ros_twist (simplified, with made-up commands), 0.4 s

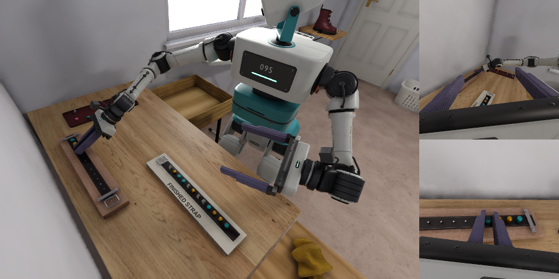R 672 -475 52, 75 -29 -60, -36 -93 0, 18. L 489 98 303, 16 -98 -7, -93 -17 33, 128. Base. Camera 862 252 692, -62 -39 -68, -60 80 8

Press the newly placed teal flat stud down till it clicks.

right_twist: {linear: {x: -0.001, y: -0.001, z: 0.019}, angular: {x: 0.00, y: 0.00, z: 0.00}}
right_gripper: {position: 0.000}
left_twist: {linear: {x: 0.000, y: 0.000, z: 0.000}, angular: {x: 0.00, y: 0.00, z: 0.00}}
left_gripper: {position: 0.128}
cmd_vel: {linear: {x: 0.000, y: 0.000}, angular: {z: 0.000}}
